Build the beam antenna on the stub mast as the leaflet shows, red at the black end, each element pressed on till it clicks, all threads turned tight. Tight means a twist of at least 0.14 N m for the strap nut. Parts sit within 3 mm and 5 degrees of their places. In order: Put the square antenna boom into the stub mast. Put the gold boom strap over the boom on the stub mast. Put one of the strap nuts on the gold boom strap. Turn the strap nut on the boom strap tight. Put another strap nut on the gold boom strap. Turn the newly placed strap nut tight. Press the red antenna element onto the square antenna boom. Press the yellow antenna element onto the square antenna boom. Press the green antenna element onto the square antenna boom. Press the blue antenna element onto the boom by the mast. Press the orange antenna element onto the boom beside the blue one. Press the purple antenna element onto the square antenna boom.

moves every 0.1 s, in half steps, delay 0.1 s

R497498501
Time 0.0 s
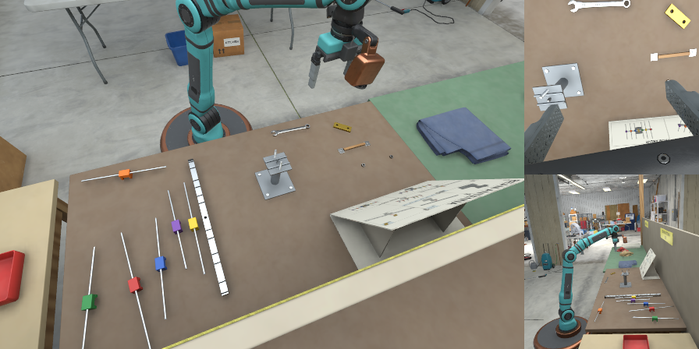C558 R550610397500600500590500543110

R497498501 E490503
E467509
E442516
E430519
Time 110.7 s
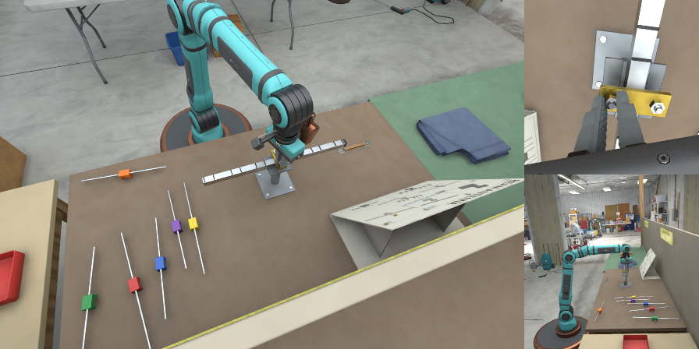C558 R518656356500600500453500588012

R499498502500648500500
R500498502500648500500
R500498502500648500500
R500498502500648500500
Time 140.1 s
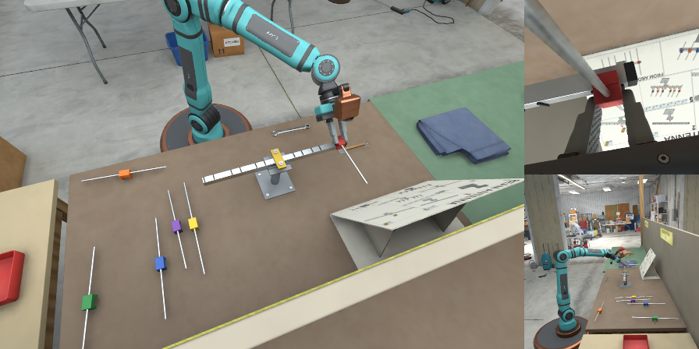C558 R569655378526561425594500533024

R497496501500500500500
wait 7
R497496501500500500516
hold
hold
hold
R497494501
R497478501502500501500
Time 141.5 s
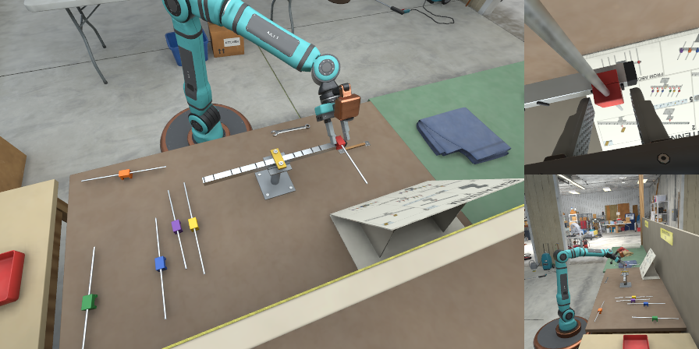C558 R569655378526561425594500533040

R494458500
R486440497
R470432489503500499500
R437438476503500497500
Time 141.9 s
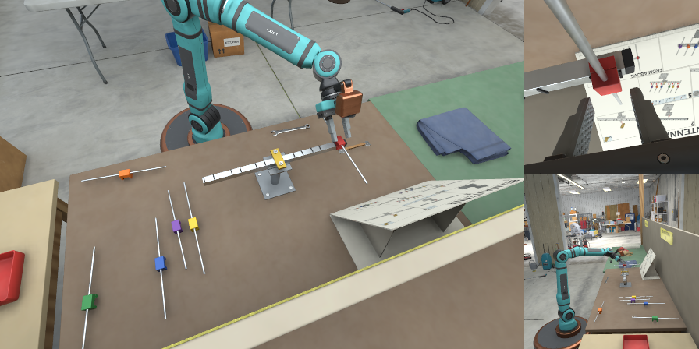C558 R568649378526562426594500533040

R406450461505500493500
R380470449505500493500
R369486445506500494500
R366498442506500494500
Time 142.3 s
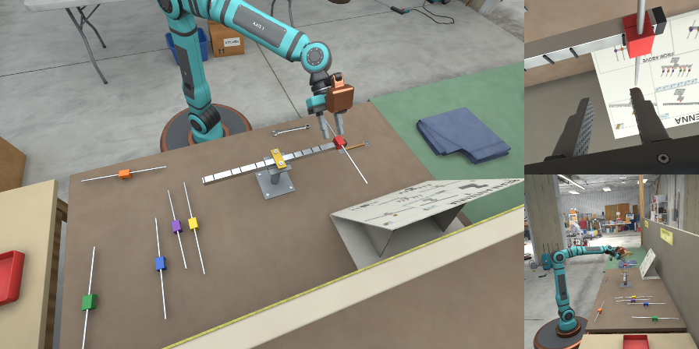C558 R554642371528563428594496533040

R363506443506500494500
R361510442505500491500
R361512442505500491500
R361514442505500493500
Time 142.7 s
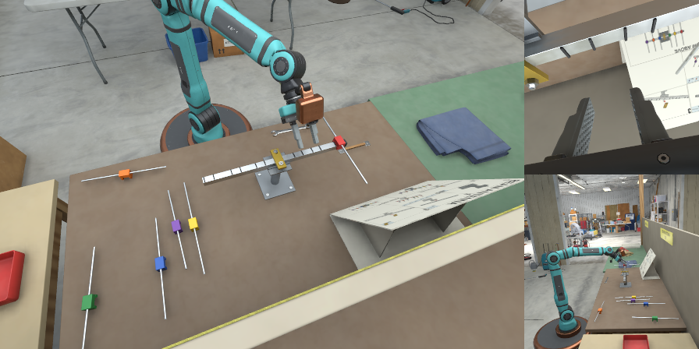C558 R536643363530564430594492534040

R364514441506500494500
R364514441506500494500
R363514442506500494500
R363514442505500493500
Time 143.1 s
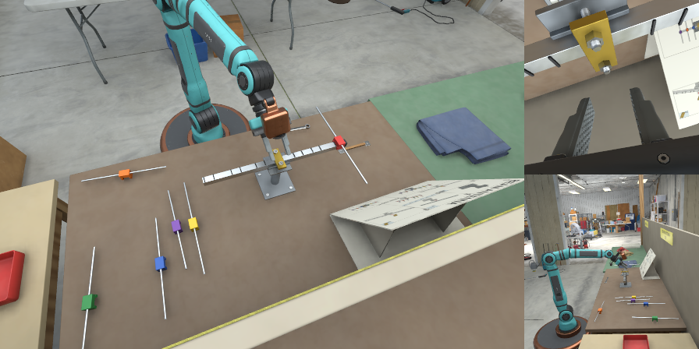C558 R512647352534566433593486534040

R363512442505502493500
R363514442506502494500
R363514442506500494500
R363514443506500494500
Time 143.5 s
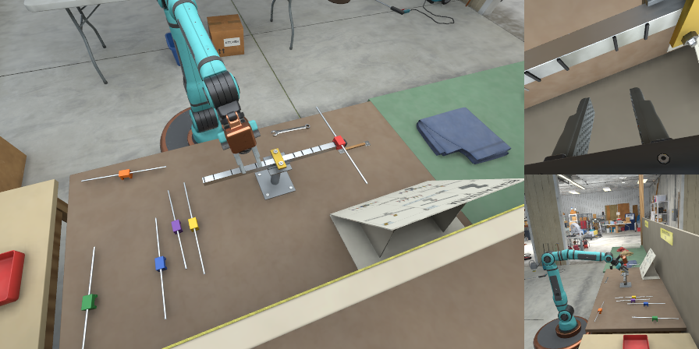C558 R493649344536566435593482533040

R363516443505500493500
R366520442504500495500
R368530441504500495500
R373542440
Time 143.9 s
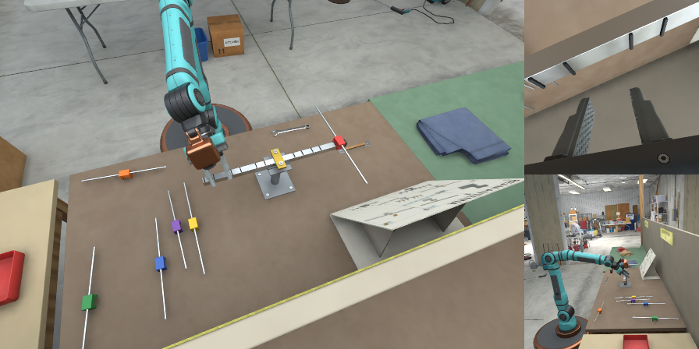C558 R469652334539567437592477533040

R380558442
R396580446
R415598453
R443608463
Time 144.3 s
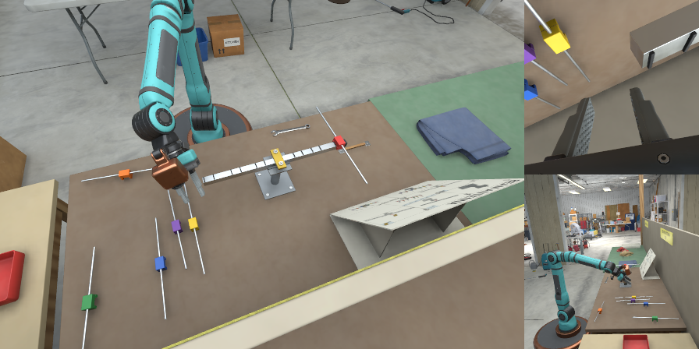C558 R453660326541567438591475533040

R467606473
R485590484
R494568492
R499542496
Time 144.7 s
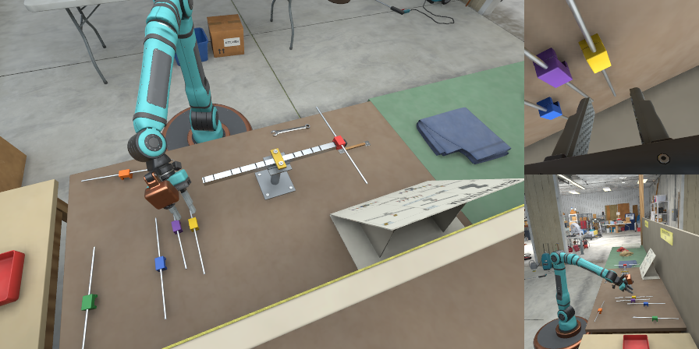C558 R446678320540567438591475533040

hold
hold
hold
hold
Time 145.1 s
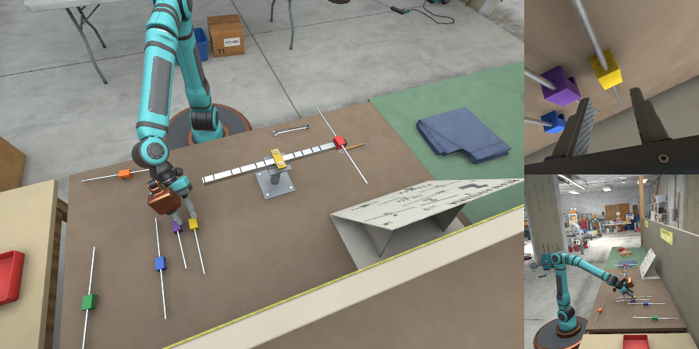C558 R446682319540567438591476533040

hold
hold
R503496503
hold
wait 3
